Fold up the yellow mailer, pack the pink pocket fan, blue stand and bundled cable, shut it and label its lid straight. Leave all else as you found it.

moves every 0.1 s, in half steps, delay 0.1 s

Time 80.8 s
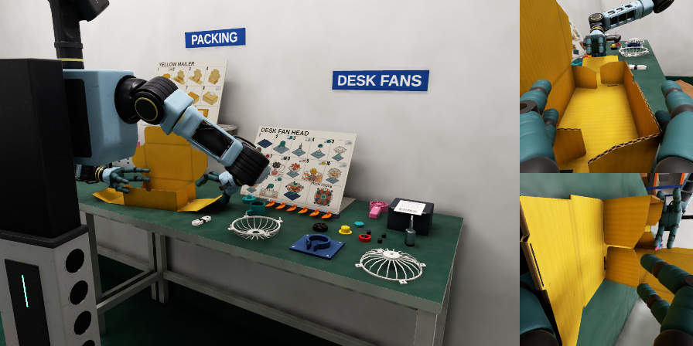C514 R453600577416546527456411514071t519456629i519543629m481543629r481456629e493554489 L385593589595508471470509405112t519566631i519434631m481435632r481566631e287562551

R473436507504500515500e509488489 Lm500498499r500498501
R461426509506500517500t500502501r500502501e509488491
R446428513506500517500
R435434518506500519500r500503500
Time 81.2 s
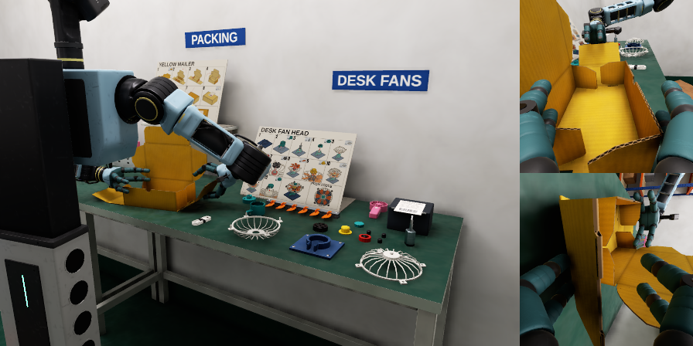C514 R448590577412539528463408512071t519456630i519543629m481543629r481456630e494552488 L385593589595508470470509405112t519566631i519434631m481435631r481566631e287561551

R429448519504500517500t500502500r500503500
R429462521504500517500
R439478518504500513500 Lm500498499
R454492516503500510500t500503495i500497495m500497495r500504495 Lr500497502
